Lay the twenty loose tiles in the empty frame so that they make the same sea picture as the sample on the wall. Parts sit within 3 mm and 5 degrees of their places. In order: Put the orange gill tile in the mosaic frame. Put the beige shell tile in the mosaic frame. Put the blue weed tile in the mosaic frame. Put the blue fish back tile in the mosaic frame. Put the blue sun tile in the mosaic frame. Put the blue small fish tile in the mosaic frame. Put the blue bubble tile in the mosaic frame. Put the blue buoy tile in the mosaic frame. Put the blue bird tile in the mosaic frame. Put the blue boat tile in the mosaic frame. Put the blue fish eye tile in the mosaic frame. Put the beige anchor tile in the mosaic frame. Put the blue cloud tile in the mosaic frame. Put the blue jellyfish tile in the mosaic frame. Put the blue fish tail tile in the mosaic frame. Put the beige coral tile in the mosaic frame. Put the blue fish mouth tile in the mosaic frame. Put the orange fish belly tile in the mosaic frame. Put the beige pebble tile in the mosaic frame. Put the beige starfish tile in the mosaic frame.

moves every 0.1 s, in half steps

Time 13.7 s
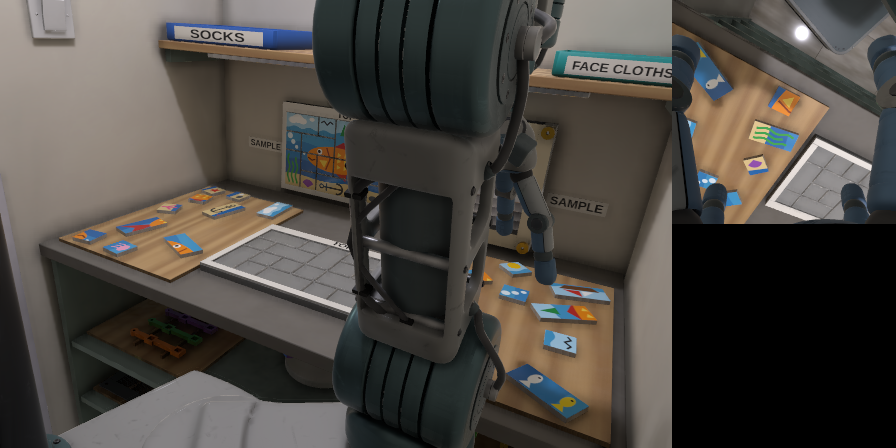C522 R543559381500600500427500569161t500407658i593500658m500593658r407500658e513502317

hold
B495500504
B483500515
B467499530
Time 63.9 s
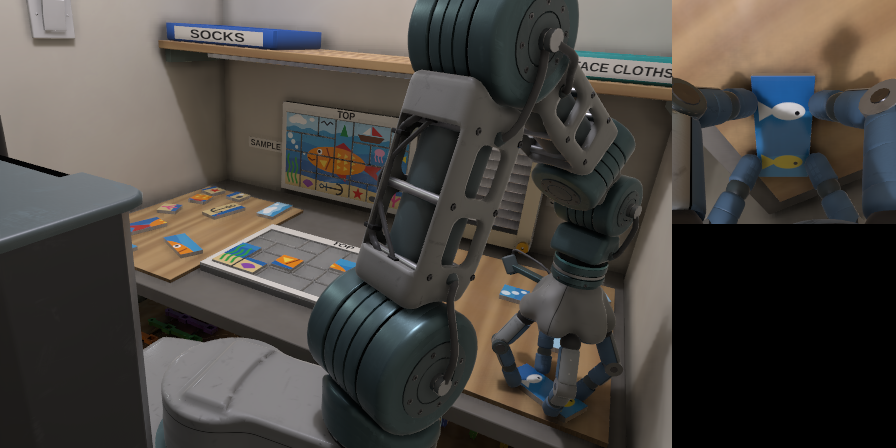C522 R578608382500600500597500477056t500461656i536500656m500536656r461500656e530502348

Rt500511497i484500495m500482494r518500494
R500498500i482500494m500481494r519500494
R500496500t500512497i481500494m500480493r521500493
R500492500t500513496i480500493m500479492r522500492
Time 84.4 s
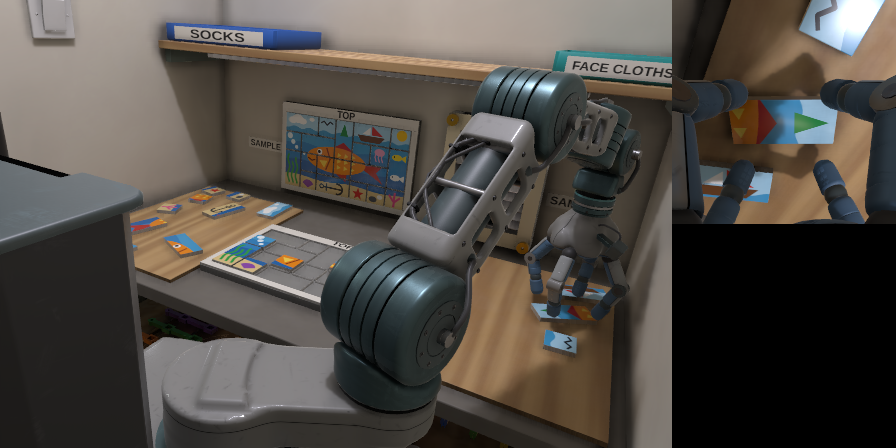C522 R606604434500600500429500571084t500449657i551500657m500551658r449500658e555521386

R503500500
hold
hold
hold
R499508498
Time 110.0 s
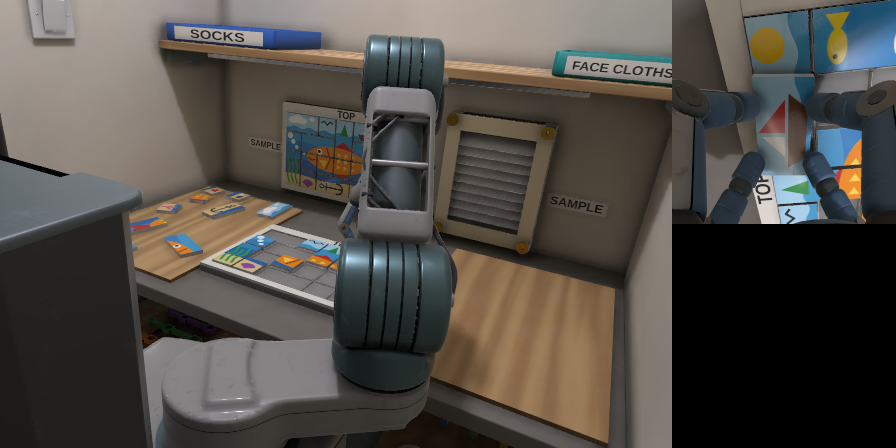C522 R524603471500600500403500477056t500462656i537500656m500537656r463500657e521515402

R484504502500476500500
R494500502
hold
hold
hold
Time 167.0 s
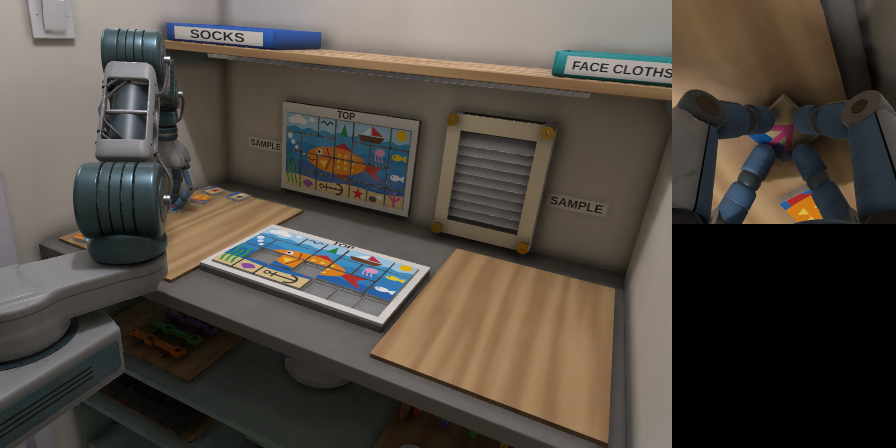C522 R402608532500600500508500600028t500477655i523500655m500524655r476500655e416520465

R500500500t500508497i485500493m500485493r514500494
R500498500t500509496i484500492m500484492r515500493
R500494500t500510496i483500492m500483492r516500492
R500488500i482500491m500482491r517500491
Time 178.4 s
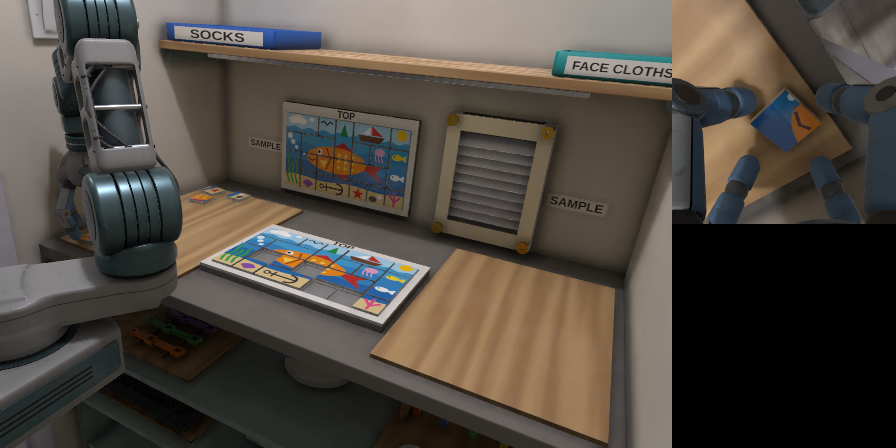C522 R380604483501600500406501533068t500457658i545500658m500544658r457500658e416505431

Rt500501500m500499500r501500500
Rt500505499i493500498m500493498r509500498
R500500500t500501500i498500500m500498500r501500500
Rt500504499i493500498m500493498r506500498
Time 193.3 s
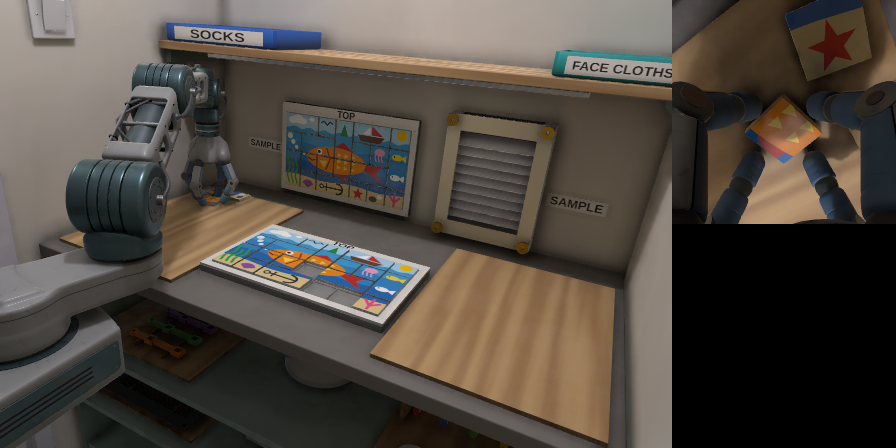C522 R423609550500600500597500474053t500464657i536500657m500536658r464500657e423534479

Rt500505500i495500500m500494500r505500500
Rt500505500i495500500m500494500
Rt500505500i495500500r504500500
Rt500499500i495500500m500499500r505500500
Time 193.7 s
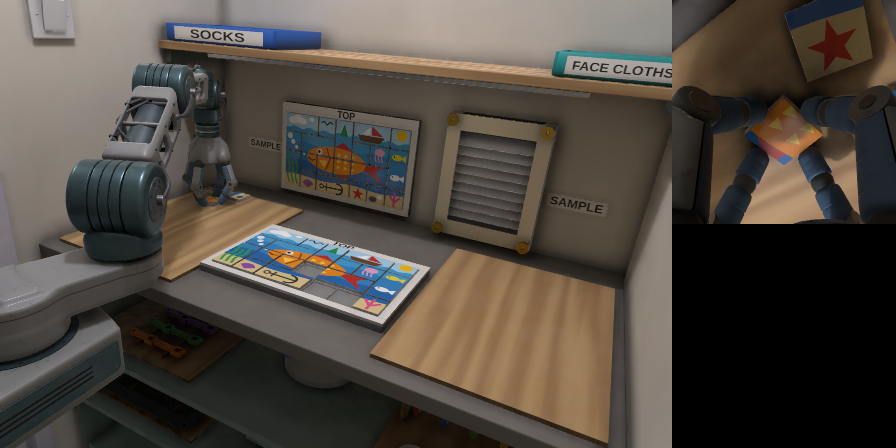C522 R423609550500600500597500474044t500469658i531500658m500531658r468500657e423534479

Rt500501500i499500500m500497499r501500500
Rt500508497i490500496m500488495r510500496
R500500500t500514495i481500492m500479491r518500492
R500498500t500517493i475500489m500474488r524500489
R500496500t500516493
R500496500t500514494i479500490m500477490r520500491
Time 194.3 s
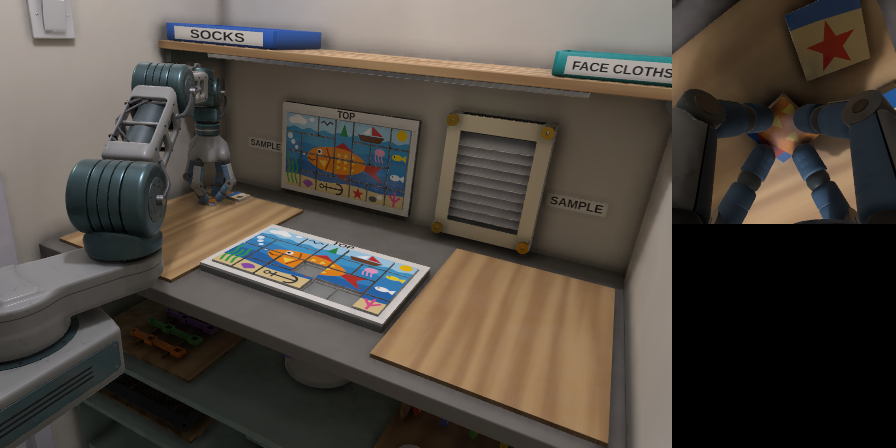C522 R423608550500600500597500474028t500476655i523500655m500523655r476500655e423534479

R500498500
R500496500t500510496i484500492m500482492r516500493
R500492500i483500491m500482491r517500492
R500486500
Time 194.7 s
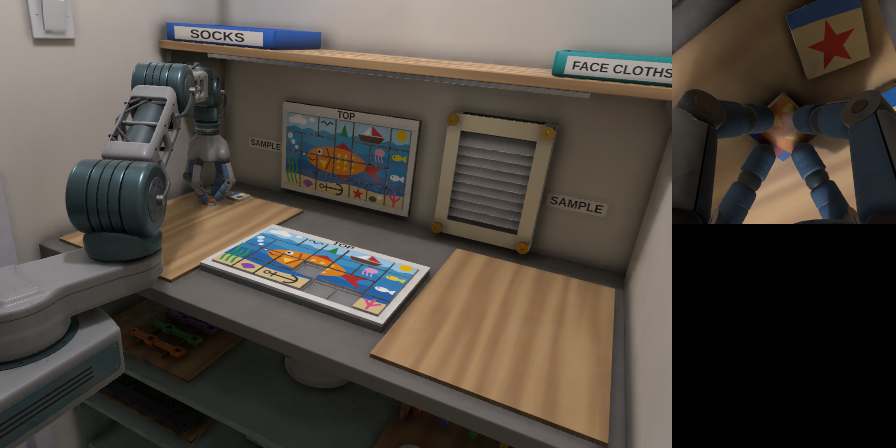C522 R423607550500600500597500474028t500476655i523500655m500523655r476500655e423534479

R503480498
R509474488
R522474470500502500500
R537480450500504500500
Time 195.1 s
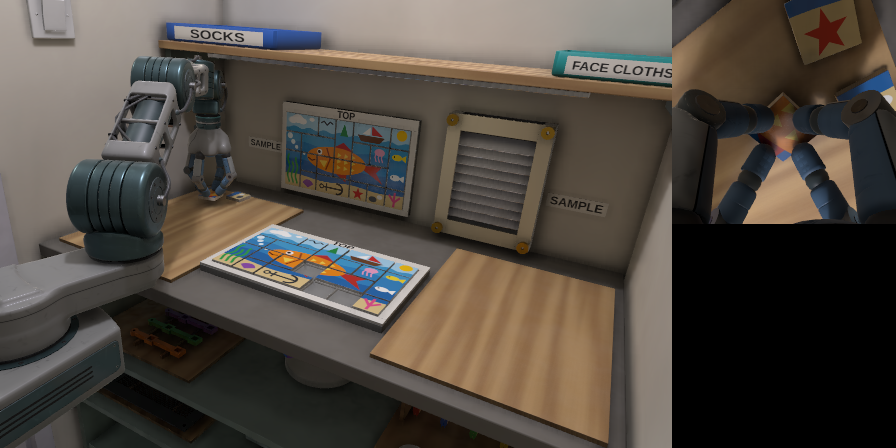C522 R425603547500600500596500474028t500476655i523500655m500523655r476500655e424530476

R557486427500506500500
R571492409500508500500e553456415
R578494396498508501500
R582496390498508501500
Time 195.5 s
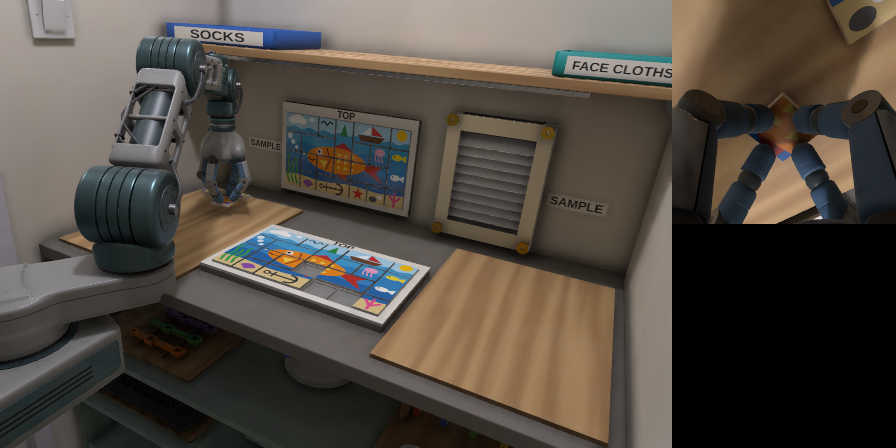C522 R439601530501600500595500469028t500476655i523500655m500523655r476500655e434521459

R582498390498506501500
R583500389500506500500
R585500388500506500500
R583500389498508501500
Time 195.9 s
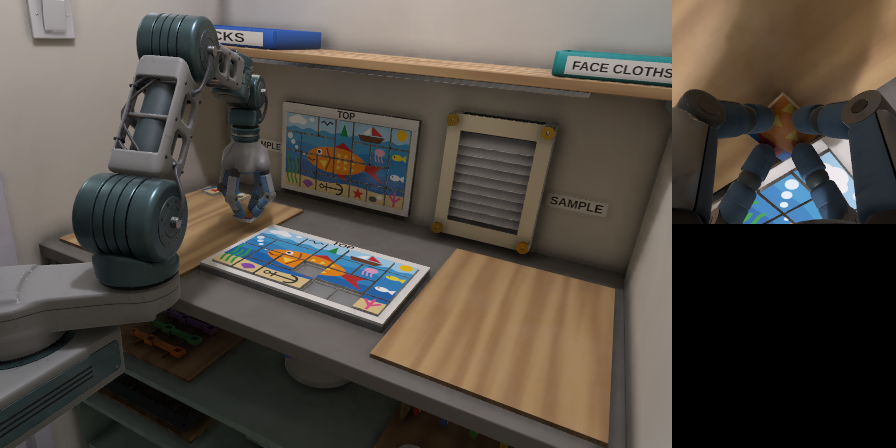C522 R456601507500600501593500464028t500476655i523500655m500523655r476500655e443512439

R583498389498508501500
R583500389498508501500
R583500389500506500500e527488418
R585502391499506498500e524492423
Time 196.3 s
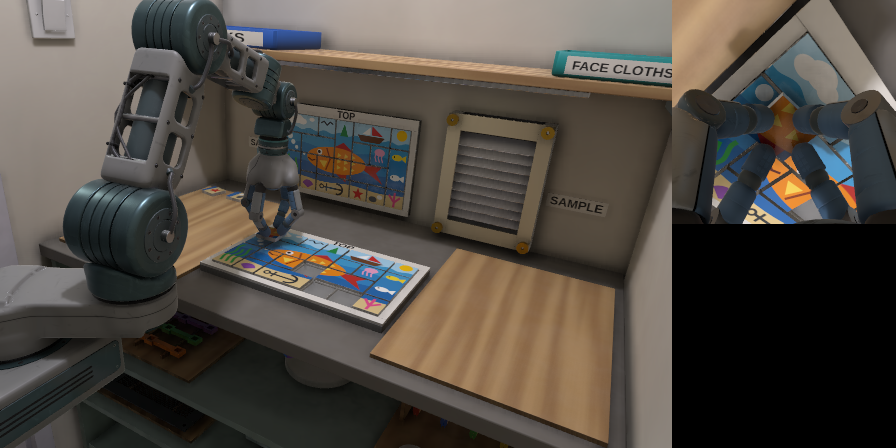C522 R474601483500600501591500460028t500476655i523500655m500523655r476500655e449508421

R582502393497508500500e520494431
R575506401498508501500
R563508418498506501500
R548508437499504498500
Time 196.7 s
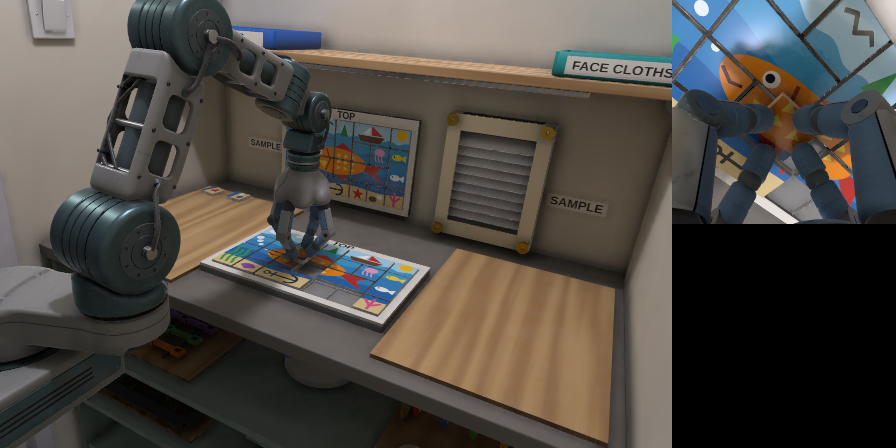C522 R489602463499600500589501455028t500476655i523500655m500523655r476500655e453507408

R527506463499504498500
R514502482
R505500493
hold
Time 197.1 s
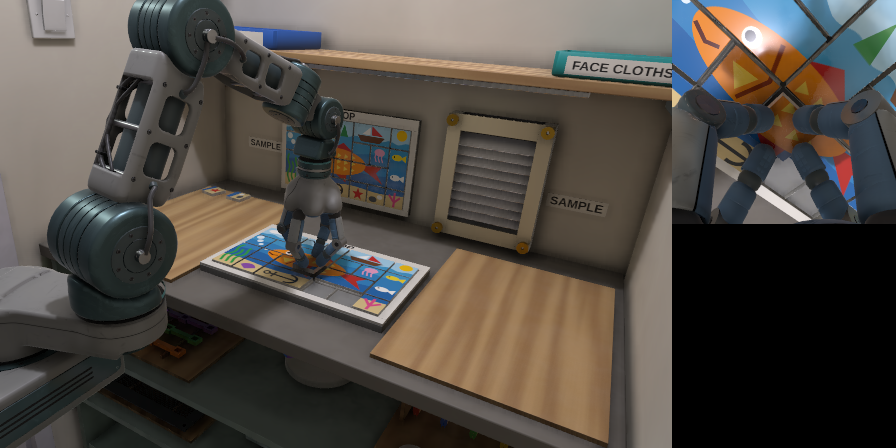C522 R493603458500600500589500453028t500476655i523500655m500523655r476500655e454507406

hold
R500506500
R500510500
R500512500
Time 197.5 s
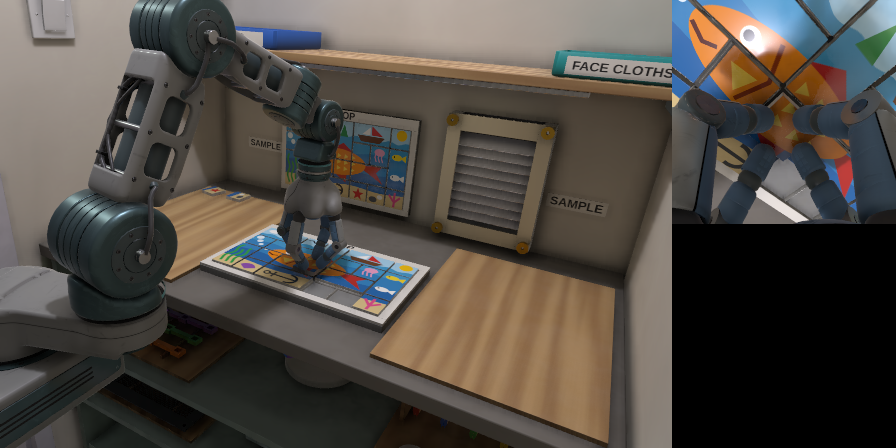C522 R494604458500600500589500453028t500476655i523500655m500523655r476500655e454507406

R500510500i483500492
R500508500t500505497i490500495m500489494r510500495
Rt500495501i503500500m500503500r497500500
R500498500t500488502i513500502m500513502r488500502
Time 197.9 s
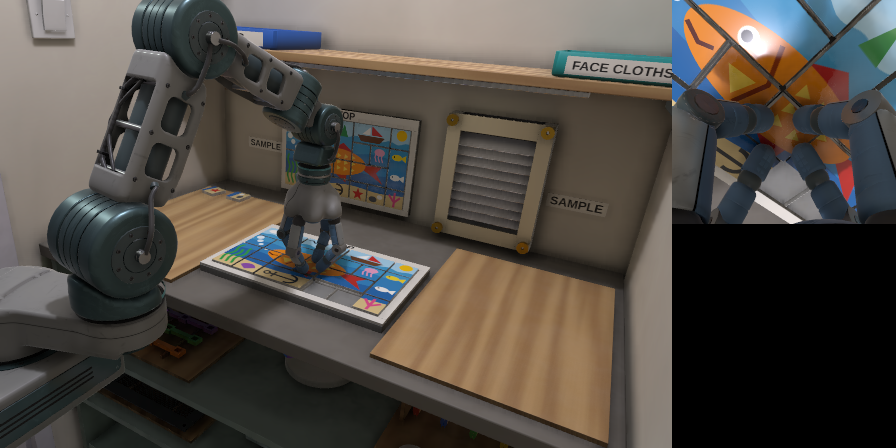C522 R494606457500600500588500453029t500475655i523500655m500523655r476500655e455507407

R500496500t500486503i515500503m500515503r486500503
R498496501t500491502
Ri506500501m500506501r494500501
Rr498500500
hold
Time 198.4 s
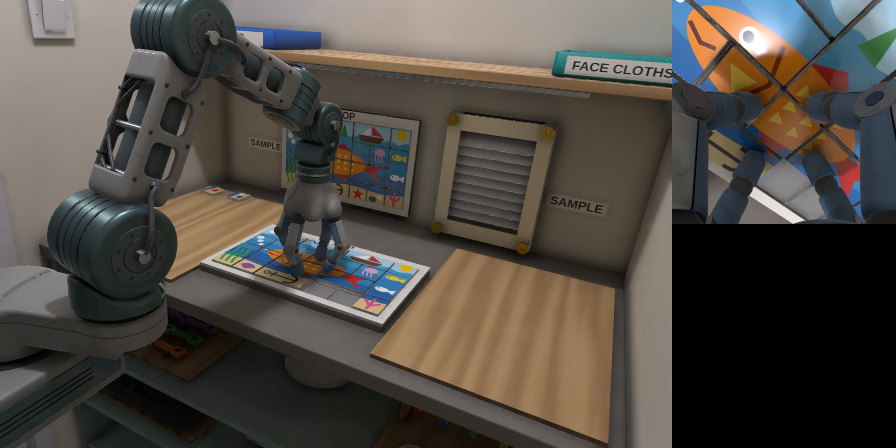C522 R493605458500600500588500453055t500463658i537500657m500537658r463500657e454507407

hold
R500494500
R500490500t500494500i505500500m500506500r494500500
R498482504t500482500i517500500m500518500r483500500
R493476511t500471500i529500500m500529500r471500500
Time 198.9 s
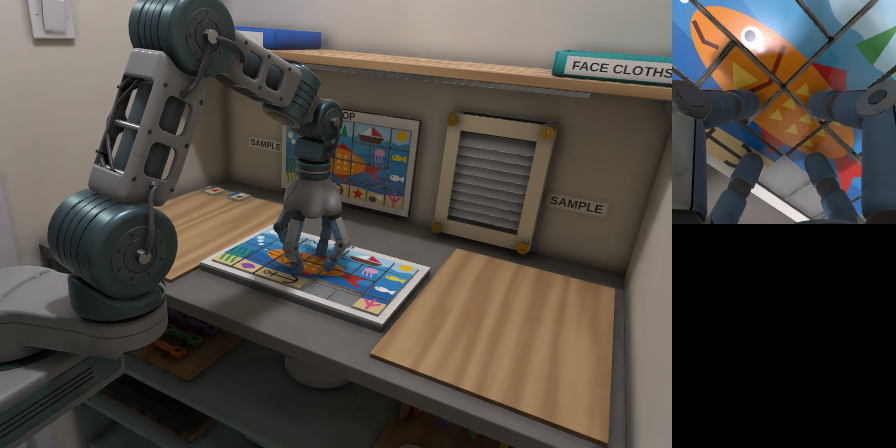C522 R493603458500600500588500453066t500457658i542500658m500542658r458500657e454507406

R481476528t500465500i536500500m500536500r464500500
R469482547500498500500t500463500i540500500m500539500r460500500
R454490574t500476500i526500500m500526500r474500500
R443494593500498500500t500485499i518500499m500518499r482500499
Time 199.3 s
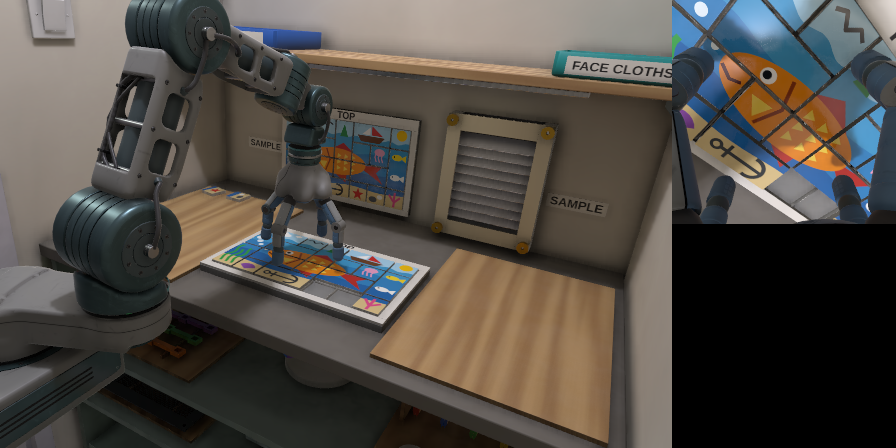C522 R487599467500600500589500454151t500414659i584500659m500584659r416500658e452506411

R433498603500496500500r493500499
R430498608m500504499
R428500609e486522577
R429500611501498502500
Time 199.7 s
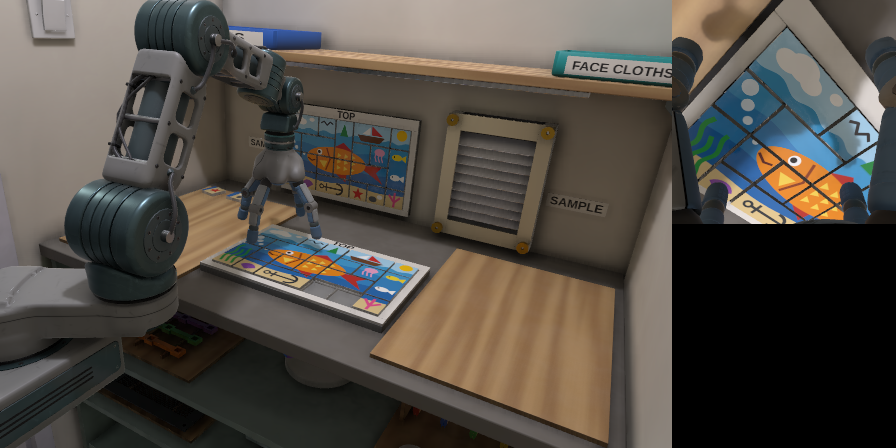C522 R473599490500600499590499456161t500409658i592500658m500591658r409500657e449509426

R430500608
R429500611502496499500
R429502611502496499500
R430502608
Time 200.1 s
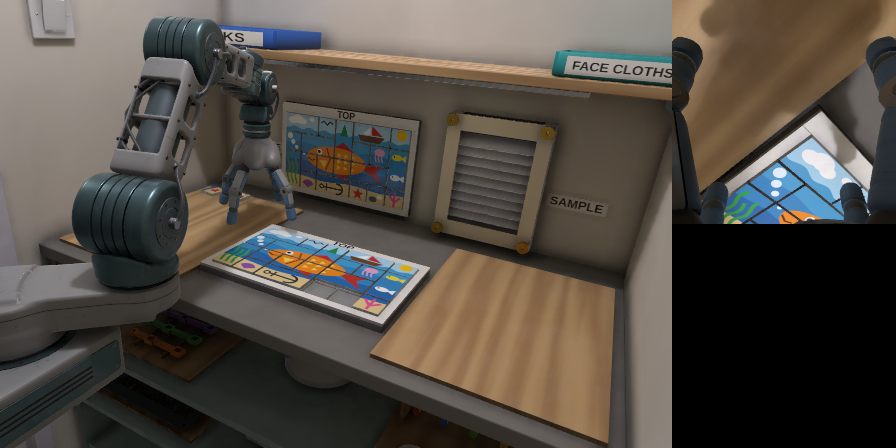C522 R458599512500600499590500457161t500409658i592500658m500591658r409500657e443515445

R430508608
R430514608502498499500
R431522607502496499500
R436528600e459562590
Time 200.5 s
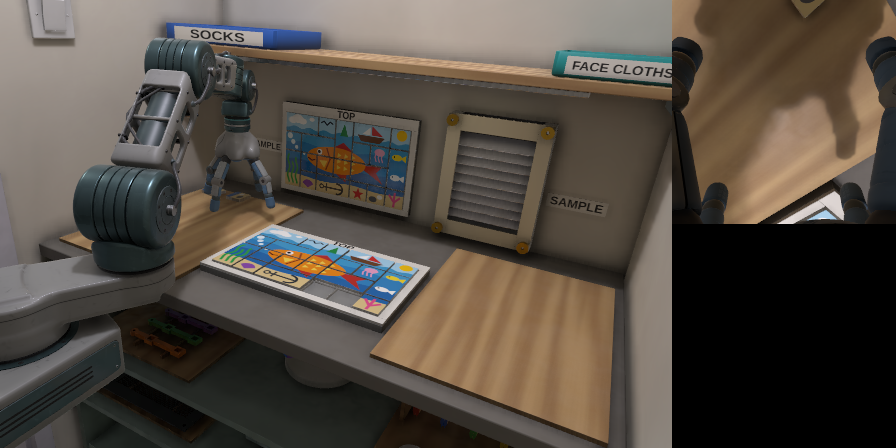C522 R443601535500600499591500459161t500409658i592500658m500591658r409500657e435524465

R447528582
R461520561503498500500
R478508537
R489504519
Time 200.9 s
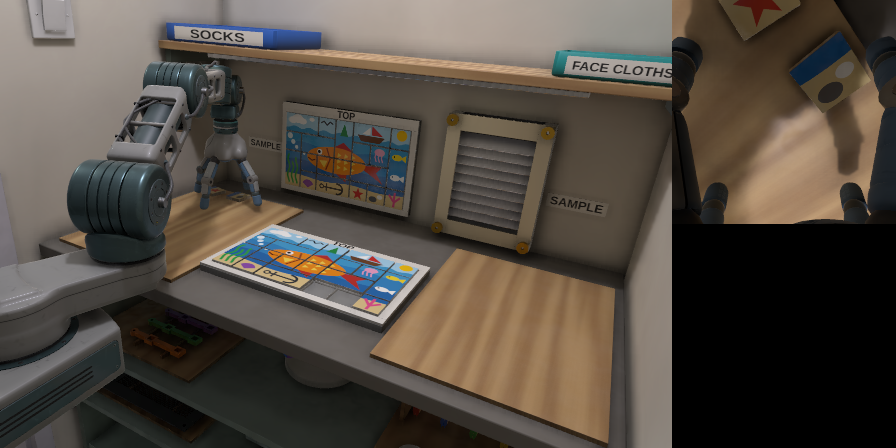C522 R434606549500600500592500460161t500409658i592500658m500591658r409500657e429533477

R497500505500500500500
hold
hold
hold
R500506500
